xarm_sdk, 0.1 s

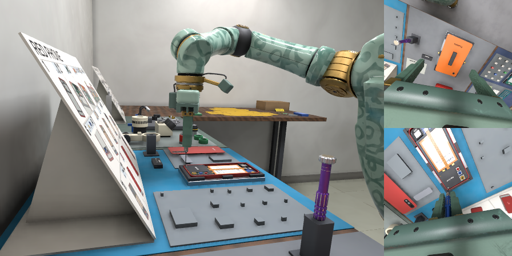R 559 -306 78, 0 0 -100, 45 89 0, 13. L 535 224 234, 0 0 -100, 0 100 0, 110. Base. Camera 807 268 221, -40 -90 -18, -91 40 5
right.set_servo_cartesian([559.1, -305.7, 77.8, -180.0, -0.1, 153.4])
right.set_gripper_position(103)
left.set_servo_cartesian([535.3, 224.1, 233.9, 180.0, -0.1, -179.9])
left.set_gripper_position(850)
base.move(0.0, 0.0, 0.0)

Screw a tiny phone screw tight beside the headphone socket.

right.set_servo_cartesian([559.8, -305.7, 77.1, -179.9, -0.2, 130.4])
right.set_gripper_position(3)
left.set_servo_cartesian([535.2, 224.3, 234.0, 180.0, -0.1, -179.9])
